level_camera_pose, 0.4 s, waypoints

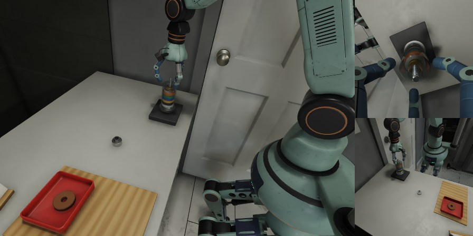R 21 349 678, -1 100 0, -41 0 91, 68, tips 0 -42 147, 37 21 146, -36 21 147. Base. Camera 521, 8 62 78, 99 -13 0
R505587419499600500459500591068t500500500i500500500m500500500 B500500500

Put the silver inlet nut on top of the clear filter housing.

R496575408500600500439500579068m499501500
